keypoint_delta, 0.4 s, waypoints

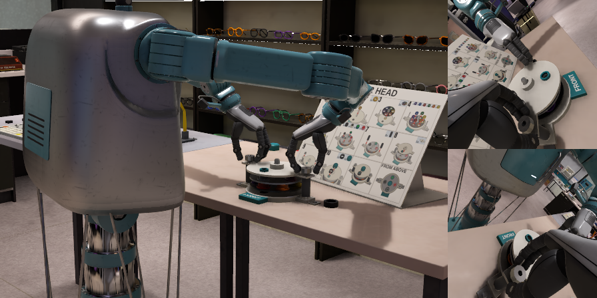R 204 393 1633, 0 100 1, -92 0 40, 31, tips 15 24 124, 24 70 125, 7 70 125. L 67 395 1772, -1 100 0, -94 -1 33, 32, tips 15 -23 124, 24 -70 125, 6 -70 126. Base. Camera 1340, 0 21 98, 100 0 0

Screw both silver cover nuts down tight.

R500500501495501539505501459t500503500i500497500m500497500 L502500499508500461492499544t500497500i500503500m500505499 B500500500
